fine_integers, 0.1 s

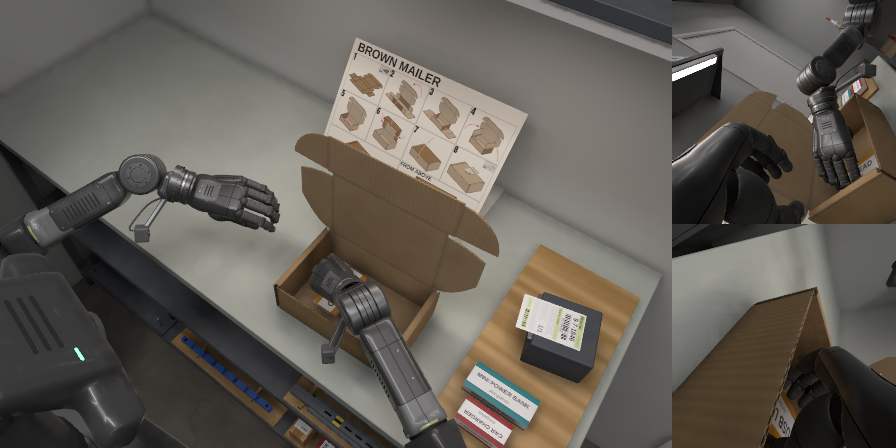R 512 1 883, 54 -2 -84, 7 100 3, 48, tips 15 14 124, 21 79 125, 4 75 125, -12 70 121, -28 73 109. L 474 147 1037, 43 -47 -77, -3 84 -54, 32, tips 15 -23 124, 21 -70 126, 4 -71 125, -13 -71 121, -27 -73 110. Base. Camera 15 -280 1832, 53 31 -79, 51 -86 1
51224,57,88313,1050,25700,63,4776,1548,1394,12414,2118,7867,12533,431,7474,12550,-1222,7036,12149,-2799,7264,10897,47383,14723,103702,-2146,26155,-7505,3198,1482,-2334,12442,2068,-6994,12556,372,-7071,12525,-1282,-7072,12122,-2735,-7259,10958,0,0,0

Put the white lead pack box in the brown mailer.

51234,95,87099,1053,25693,76,3276,1603,2664,12246,2088,7257,12460,464,6725,12354,-1224,7032,12152,-2792,7251,10896,47381,14721,103706,-2145,26166,-7493,3159,1471,-2349,12440,2069,-6988,12557,375,-7077,12521,-1279,-7077,12118,-2748,-7240,10948,16,14,2
